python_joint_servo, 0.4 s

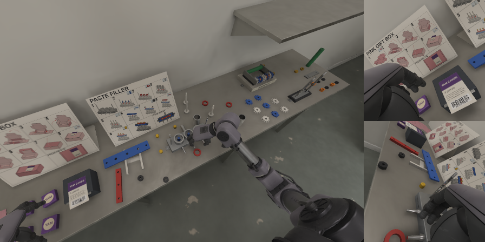R joints -4 27 123 52 -84 -32, 411 -274 86, 0 1 -100, 61 79 1, 50, tips 15 14 124, 23 79 125, 5 79 125, -11 40 66, -27 38 59. L joints 2 39 134 31 -92 26, 443 358 216, 0 0 -100, -100 0 0, 96, tips 15 12 123, 26 -105 124, 5 -106 125, -16 -106 122, -40 -102 103. Torso joints 527. Base. Head -34 58. Camera 217 -39 776, 44 -30 -85, -56 -83 0
right.servo_j([-0.064, 0.472, 2.146, 0.901, -1.473, -0.567])
right.gripper.move(0.050)
right.move_thumb(0.015, 0.014, 0.124)
right.move_index(0.023, 0.079, 0.125)
right.move_middle(0.005, 0.079, 0.125)
right.move_ring(-0.011, 0.040, 0.066)
right.move_little(-0.027, 0.038, 0.059)
left.servo_j([0.040, 0.684, 2.346, 0.547, -1.610, 0.458])
left.gripper.move(0.096)
left.move_thumb(0.015, 0.012, 0.123)
left.move_index(0.026, -0.105, 0.124)
left.move_middle(0.005, -0.106, 0.125)
left.move_ring(-0.016, -0.106, 0.122)
left.move_little(-0.040, -0.102, 0.103)
torso.move(0.527)
base.move(0.000, 0.000, 0.000)
head.move(-0.592, 1.010)

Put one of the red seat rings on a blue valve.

right.servo_j([-0.118, 0.389, 2.123, 0.829, -1.453, -0.655])
right.move_middle(0.005, 0.080, 0.125)
right.move_ring(-0.012, 0.041, 0.065)
